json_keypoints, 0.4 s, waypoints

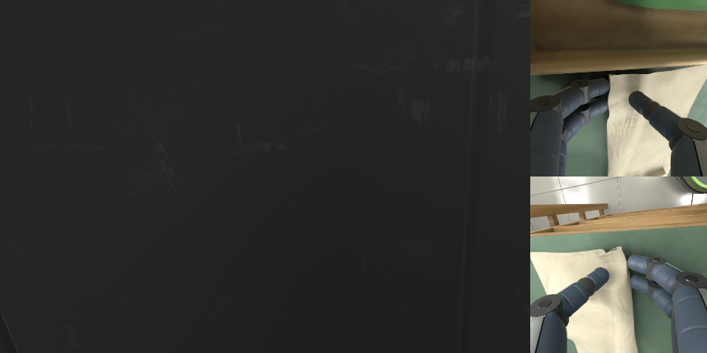R 445 102 25, 21 -20 -96, -72 63 -29, 20, tips 0 -19 146, 12 18 147, -12 18 146. L 597 289 25, 22 -20 -96, 72 -63 29, 20, tips 0 19 146, 12 -18 146, -12 -18 147. Base. Camera -263 -30 635, 93 11 -35, 7 -99 -12
{"right": {"points": [419.1, 125.4, 140.2, 458.9, 89.2, 31.1, 430.6, 114.3, 19.6], "thumb": [0.0, -18.7, 145.7], "index": [11.5, 17.6, 146.9], "middle": [-11.5, 18.4, 146.5]}, "left": {"points": [571.4, 312.7, 139.6, 611.7, 276.1, 30.7, 582.9, 301.6, 18.9], "thumb": [0.0, 19.1, 145.6], "index": [11.5, -18.3, 146.5], "middle": [-11.5, -18.1, 146.6]}, "base": [0.0, 0.0, 0.000]}

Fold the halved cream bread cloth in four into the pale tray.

{"right": {"points": [408.9, 133.2, 152.5, 447.3, 99.2, 42.2, 418.7, 124.7, 31.5], "thumb": [0.0, -18.9, 145.8], "index": [11.5, 17.6, 147.2], "middle": [-11.5, 19.1, 146.9]}, "left": {"points": [561.7, 319.3, 152.5, 600.5, 286.0, 42.1, 571.2, 312.1, 31.4], "thumb": [0.0, 19.9, 146.0], "index": [11.5, -18.5, 146.4], "middle": [-11.5, -18.3, 146.5]}}
